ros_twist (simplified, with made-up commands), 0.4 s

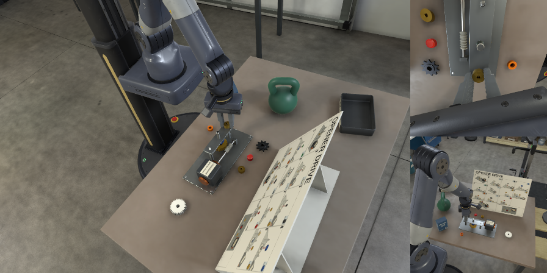R 405 -152 817, 0 0 -100, -97 -24 0, 22. Base. Camera 754 -677 1541, -42 48 -77, 86 48 -17

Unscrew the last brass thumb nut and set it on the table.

twist: {linear: {x: 0.001, y: -0.002, z: 0.000}, angular: {x: 0.00, y: 0.00, z: 1.58}}
gripper: {position: 0.037}
cmd_vel: {linear: {x: 0.000, y: 0.000}, angular: {z: 0.000}}
